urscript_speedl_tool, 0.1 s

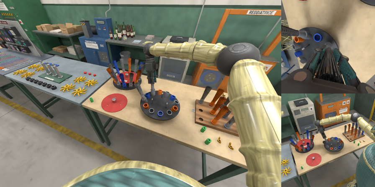R 91 465 671, 13 95 -28, 52 18 84, 26. Base. Camera 628, 0 67 75, 100 0 0

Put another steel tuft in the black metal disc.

speedl(in_tool([0.001, -0.001, 0.021, 0.00, 0.00, 0.00]), a=5)
rq_move(255)
set_base([0.000, 0.000, 0.00])
